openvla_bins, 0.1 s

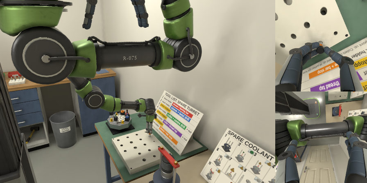R -51 -173 465, 0 92 39, 90 -17 41, 126, tips 0 -75 146, 12 74 147, -12 74 147. L 85 268 1290, 0 92 39, 23 -38 90, 12, tips 0 15 145, 12 -13 147, -12 -15 147. Base. Camera 1639, 0 -92 -39

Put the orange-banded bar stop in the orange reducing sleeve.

128 128 128 128 128 128 255 128 128 128 128 128 128 128 128 128 127 116 123 128 128 128 0 128 128 128 128 128 128 128 128 128 128 128 128
